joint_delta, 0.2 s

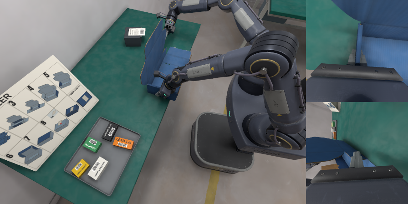R joints 37 58 17 47 24 83 -37, 614 -333 79, 20 83 -53, 17 -56 -81, 0. L joints -33 50 -17 95 -34 19 42, 575 24 24, 46 -8 -88, -15 -99 0, 9. Torso joints 445. Base. Camera 504 473 711, 11 -49 -87, -98 -20 -1

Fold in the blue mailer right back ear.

R459509455490480501627500 L499500498501499498502491 B500500500
